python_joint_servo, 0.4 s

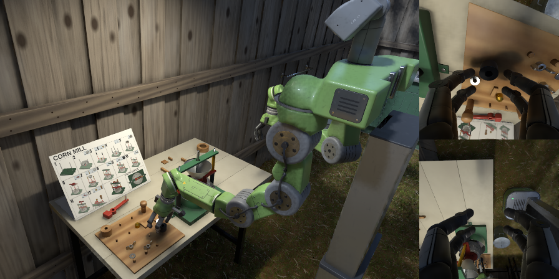R joints 30 -13 87 36 127 149 -89, 458 -377 252, 0 14 -99, -100 -1 0, 53, tips 18 -35 146, 18 35 146, -18 35 146, -18 -35 146. L joints 6 -6 38 57 23 -88 -54, 551 256 38, 25 7 -97, -27 96 0, 50, tips 18 33 147, 18 -33 146, -18 -33 147, -18 33 146. Torso joints 814. Base. Camera -178 856 932, 56 -69 -46, -75 -66 7
right.servo_j([0.519, -0.232, 1.510, 0.630, 2.212, 2.598, -1.548])
right.gripper.move(0.053)
right.move_thumb(0.018, -0.035, 0.146)
right.move_index(0.018, 0.035, 0.146)
right.move_middle(-0.018, 0.035, 0.146)
right.move_ring(-0.018, -0.035, 0.146)
left.servo_j([0.103, -0.101, 0.657, 1.003, 0.409, -1.543, -0.942])
left.gripper.move(0.050)
left.move_thumb(0.018, 0.033, 0.147)
left.move_index(0.018, -0.033, 0.146)
left.move_middle(-0.018, -0.033, 0.147)
left.move_ring(-0.018, 0.033, 0.146)
torso.move(0.814)
base.move(0.000, 0.000, 0.000)

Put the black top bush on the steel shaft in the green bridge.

right.gripper.move(0.054)
right.move_thumb(0.018, -0.035, 0.147)
left.servo_j([0.103, -0.099, 0.649, 1.000, 0.403, -1.527, -0.947])
left.gripper.move(0.041)
left.move_thumb(0.018, 0.023, 0.147)
left.move_index(0.018, -0.026, 0.147)
